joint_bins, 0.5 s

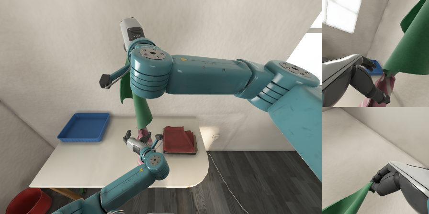R joints 92 8 -79 110 1 -87 80, 496 90 901, 82 21 -53, 51 14 85, 0, tips 15 46 121, 22 55 126, 6 54 124. L joints 16 6 -59 96 -54 -101 158, 451 107 510, 90 -3 -43, -4 -100 0, 86, tips 15 4 124, 21 -97 125, 4 -97 126. Torso joints 747. Base. Head 0 42. Camera 93 0 1011, 74 0 -67, 0 -100 0

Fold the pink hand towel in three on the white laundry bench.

128 131 129 131 129 132 128 0 128 128 128 128 128 128 128 128 128 110 174 133 181 146 177 107 240 128 128 128 128 128 128 128 128 128 128 128 128 128 128 128
